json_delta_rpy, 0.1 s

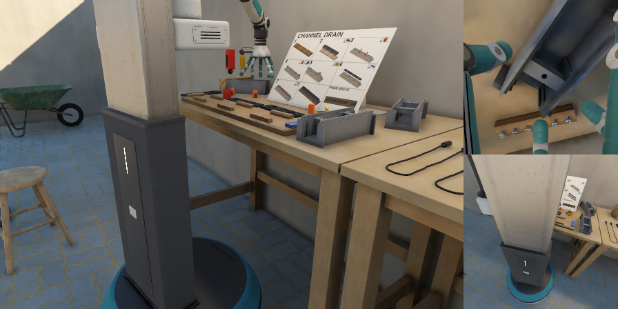R 728 279 946, 0 0 -100, 100 7 0, 87, tips 0 -55 146, 101 -33 139, 31 44 146, -27 37 146, -104 -34 137. Base. Camera -501 -833 1100, 64 69 -34, 73 -68 -1

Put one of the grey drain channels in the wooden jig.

{"arm": {"position": {"x": -4.9, "y": 11.2, "z": 7.5}, "rotation": {"roll": 0.0, "pitch": 0.1, "yaw": 3.6}, "grip": 0.61, "thumb": {"thumb_x": 0.0, "thumb_y": 2.1, "thumb_z": -0.3}, "little": {"little_x": -4.7, "little_y": -0.7, "little_z": -4.6}}}
